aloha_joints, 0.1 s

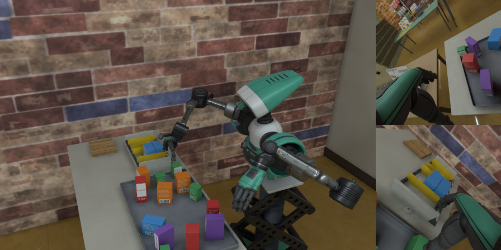R joints 114 44 -105 111 73 -110 137, 488 -217 950, 1 -1 -100, 27 -96 1, 94, tips 15 -8 124, 24 101 125, 7 102 125, -10 39 64, -22 39 59. L joints 109 117 -60 144 87 -96 53, 299 402 1085, -1 1 -100, -87 -50 0, 96, tips 15 12 123, 21 -106 124, 4 -106 125, -13 -107 122, -28 -104 102. Torso joints 216. Base. Camera 723 1373 1914, -19 -88 -44, -98 21 0
[1.896, 2.047, -1.051, 2.507, 1.525, -1.669, 0.921, 1.00, 0.015, 0.012, 0.123, 0.021, -0.106, 0.124, 0.004, -0.106, 0.125, -0.013, -0.107, 0.122, -0.028, -0.104, 0.102, 1.987, 0.765, -1.824, 1.938, 1.275, -1.928, 2.387, 0.98, 0.015, -0.008, 0.124, 0.024, 0.101, 0.125, 0.007, 0.102, 0.125, -0.010, 0.039, 0.064, -0.022, 0.039, 0.059, 0.216, 0.000, 0.000, 0.000]

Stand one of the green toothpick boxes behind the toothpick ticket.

[1.895, 2.047, -1.053, 2.509, 1.523, -1.667, 0.922, 1.00, 0.015, 0.012, 0.123, 0.021, -0.106, 0.124, 0.004, -0.106, 0.125, -0.013, -0.107, 0.122, -0.028, -0.104, 0.102, 2.050, 0.672, -1.920, 1.983, 1.375, -1.878, 2.510, 0.98, 0.016, -0.007, 0.124, 0.024, 0.101, 0.125, 0.007, 0.101, 0.125, -0.010, 0.039, 0.066, -0.022, 0.039, 0.059, 0.217, 0.000, 0.000, 0.000]
